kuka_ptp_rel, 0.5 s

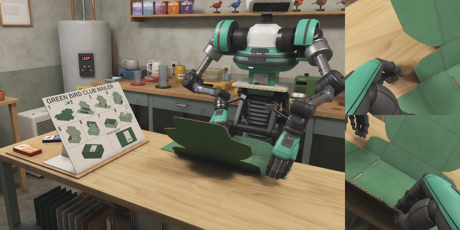R joints 18 33 -54 112 3 -56 62, 417 -16 47, 9 26 -96, 98 12 13, 0, tips 15 31 123, 21 44 123, 3 45 124, -12 44 120, -28 49 109. L joints 48 30 -41 57 58 -71 17, 567 236 53, -39 -27 -88, -91 2 40, 78, tips 15 -1 124, 21 -93 125, 4 -93 125, -13 -94 122, -27 -95 107. Torso joints 361. Base. Camera 1604 476 522, -81 -52 -28, -55 84 0

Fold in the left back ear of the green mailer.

R: PTP_REL {A1 -0.12, A2 0.34, A3 0.66, A4 -0.08, A5 -0.01, A6 -0.27, A7 0.37}
L: PTP_REL {A1 2.40, A2 -2.74, A3 -0.77, A4 -4.15, A5 -0.67, A6 0.07, A7 -1.62}
L: GRIP(78.0)
SET_base({forward -7.0, left -1.4, turn_left 1.20})
